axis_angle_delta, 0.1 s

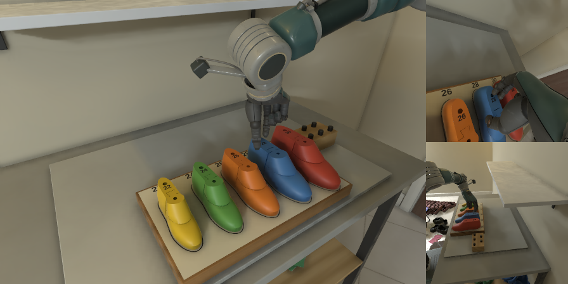R 456 -170 934, -9 -1 -100, 49 -87 -4, 41, tips 15 19 124, 24 75 126, 6 75 125, -10 40 66, -21 39 60. Base. Camera 167 221 1226, 63 -56 -54, -67 -74 -1

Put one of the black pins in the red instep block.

position: 0.2 -6.0 0.0; rotation: 0.00 -0.10 1.00 11.1; gripper: 4.1; thumb: 0.0 0.0 0.0; index: 0.0 0.0 0.0; middle: 0.0 0.0 0.0; ring: 0.0 0.0 0.0; little: 0.0 0.0 0.0
base: 0.0 0.0 0.0
